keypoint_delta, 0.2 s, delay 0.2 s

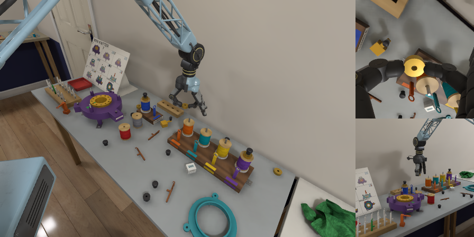R 77 510 732, 1 100 0, 98 -1 -18, 28, tips 0 -28 158, 30 102 174, 0 24 160, -30 102 173. Base. Camera 645, 5 63 78, 100 -8 0

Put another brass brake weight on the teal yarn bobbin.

R559483415512499488484500509t500505498i500506496m500493497r500500500 B500500500
